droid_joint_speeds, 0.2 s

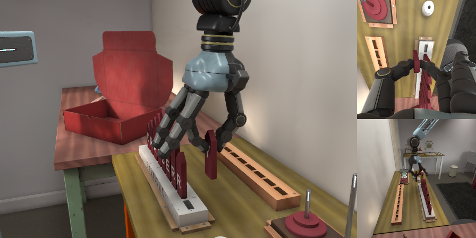R joints 9 56 47 104 -54 50 -165, 653 270 159, -5 -6 -100, -63 -77 8, 5, tips 0 -16 175, 30 103 173, 0 12 177, -30 98 176. Torso joints 661. Base. Camera 933 -273 385, -52 80 -28, 84 54 -3

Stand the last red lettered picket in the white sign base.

[0.03, 0.03, -0.16, 0.21, -0.18, -0.24, 0.13, 1.00, 0.000, 0.000, 0.000, 0.000, 0.000, 0.000, 0.000, 0.000, 0.000, 0.000, 0.000, 0.000, 0.000, 0.000, 0.000, 0.00]
